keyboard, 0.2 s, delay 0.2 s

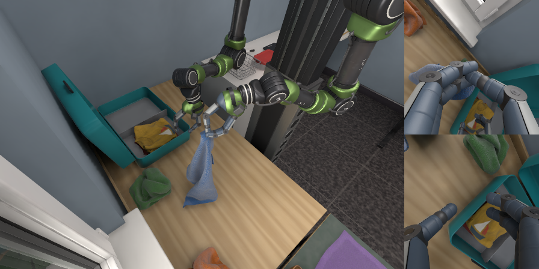R -56 696 610, -33 91 -25, -93 -36 -7, 40, tips 0 -29 145, 12 28 146, -12 28 147. L 36 496 421, -59 67 -45, -81 -52 27, 0, tips 0 0 140, 12 0 143, -12 -2 144. Base. Camera 942, 3 77 64, 100 -3 0

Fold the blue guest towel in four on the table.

-
